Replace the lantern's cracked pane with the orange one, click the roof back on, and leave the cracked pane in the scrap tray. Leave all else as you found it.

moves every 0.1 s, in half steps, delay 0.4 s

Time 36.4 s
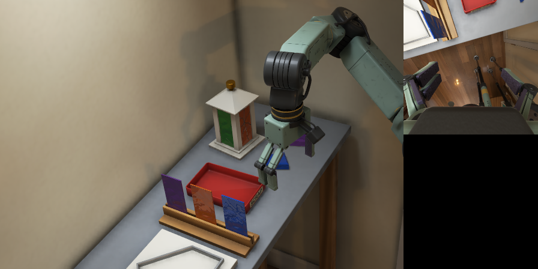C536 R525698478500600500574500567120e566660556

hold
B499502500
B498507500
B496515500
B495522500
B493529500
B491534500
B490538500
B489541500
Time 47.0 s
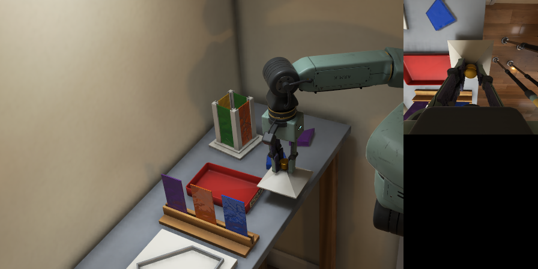C536 R526725513500600500585500447024e615675521

R500512500
R500504500500500500518
hold
hold
hold
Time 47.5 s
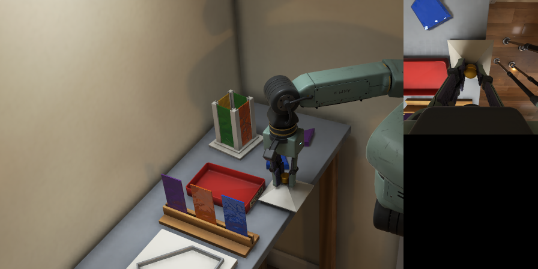C536 R525735513500600500585500447024e615680522

hold
hold
hold
hold
R500482500
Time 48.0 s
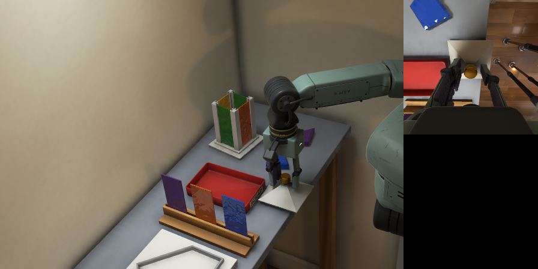C536 R525735513500600500585500447042e615680522

R500462500500500500480
R497444505
R495436515500502500500
R486438535500504500500
R478444554500506500500
R469442572500508500500
R464438583500510500500
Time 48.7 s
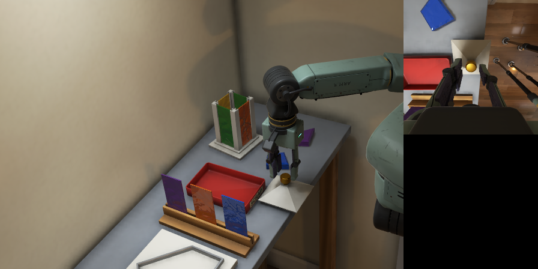C536 R525727514500600500585500447033e615677522

R464436589500510500500
R463438591500510500500
R461444594503510499500
R460458596503510499500
R458474602503508499500
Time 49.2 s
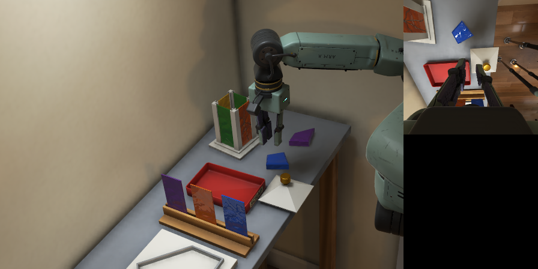C536 R518711530500600499581500441022e608670523

R458488602502506501500
R464498589
R473504569504504502500
R482510544
R490514526
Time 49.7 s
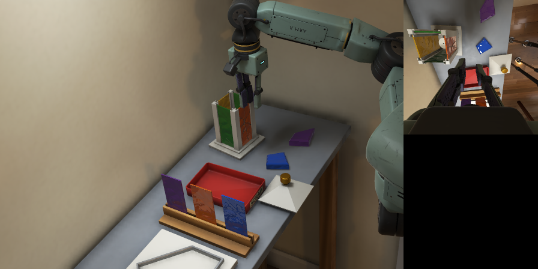C536 R508700555500600499576499435022e591665525

R495510511503500499500
hold
hold
hold
hold
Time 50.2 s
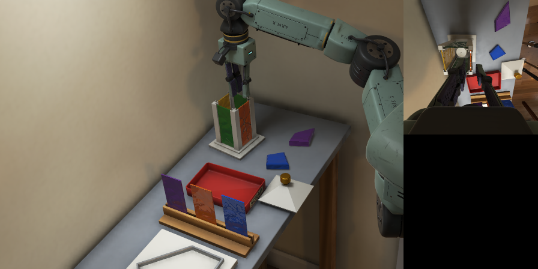C536 R503701568500600500575500433022e579667527

R500518500500500500496
R500534500
R502550501
R502552501
R501548498
R500536500
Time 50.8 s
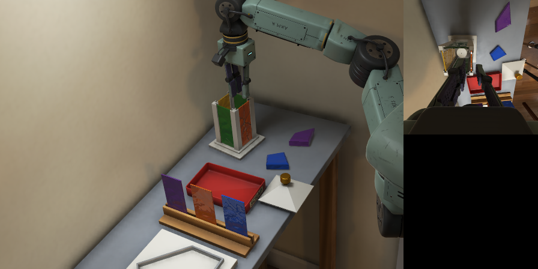C536 R503701568500600500575500433022e579667527

R500522500
hold
hold
R500498500500500500482
hold
